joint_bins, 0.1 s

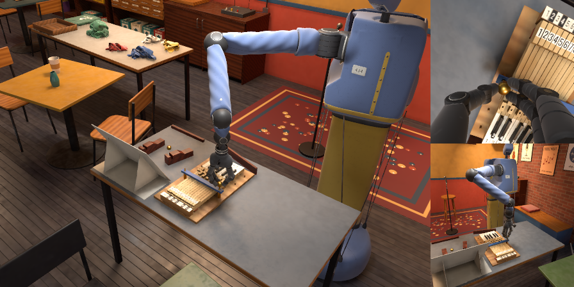R joints 95 62 -123 99 -61 -2 -152, 684 -521 118, -1 0 -100, 13 -99 -1, 14, tips 0 -18 176, 15 19 178, -15 18 178. Torso joints 862. Base. Camera 1999 87 1293, -75 -37 -55, -45 89 2

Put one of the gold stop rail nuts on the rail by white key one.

128 127 128 127 127 127 129 1 128 128 128 128 128 128 128 128 128 128 128 128 128
